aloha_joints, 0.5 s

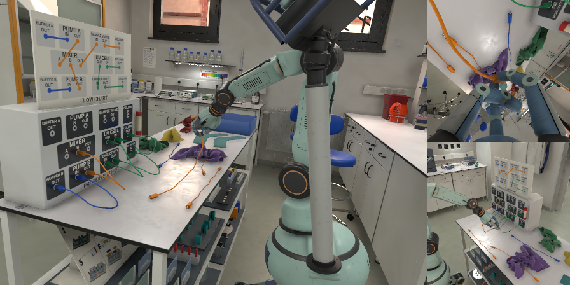R joints 19 -18 127 -26 23 42, 394 -186 183, 53 -41 -75, 59 -46 67, 18, tips 0 28 102, 11 -1 141, -12 -3 142. Torso joints 145. Base. Camera 10 928 455, 27 -93 -25, -95 -29 8
[0.327, -0.316, 2.210, -0.454, 0.403, 0.725, 0.13, 0.000, 0.028, 0.102, 0.011, -0.001, 0.141, -0.012, -0.003, 0.142, 0.145, 0.000, 0.000, 0.000]

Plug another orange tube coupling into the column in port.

[0.294, -0.179, 1.910, 0.080, 0.502, -0.025, 0.11, 0.000, 0.028, 0.101, -0.009, -0.004, 0.129, 0.008, -0.006, 0.130, 0.145, 0.000, 0.000, 0.000]
